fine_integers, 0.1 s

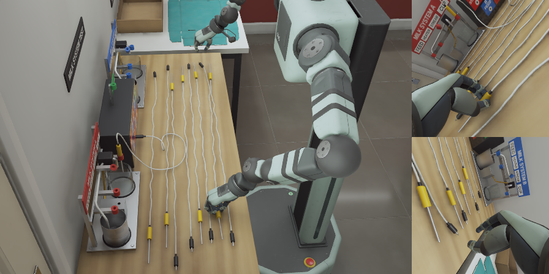R 339 -466 76, 8 -33 -94, 98 21 1, 12, tips 12 22 105, 13 57 106, 5 36 62, -9 34 55. L 338 331 12, -1 1 -100, -100 1 1, 7, tips 13 -31 103, 19 -52 105, 5 -51 104, -9 -37 47. Base. Camera 437 1113 1039, -6 -73 -68, -100 7 1
33860,-46581,7565,17959,22130,-2960,1198,1245,2195,10476,1251,5662,10554,530,3644,6204,-856,3382,5522,33788,33100,1205,-22082,22295,251,742,1306,-3111,10308,1912,-5153,10486,524,-5072,10398,-878,-3653,4658,0,0,0

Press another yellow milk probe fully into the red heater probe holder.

34048,-45668,5317,16938,22843,-2786,1218,1228,2205,10475,1236,5628,10550,525,3651,6222,-856,3404,5513,33751,33146,1106,-22094,22299,257,0,1436,-4469,9766,1874,-4371,10237,478,-4313,10046,-876,-3656,4650,0,0,0
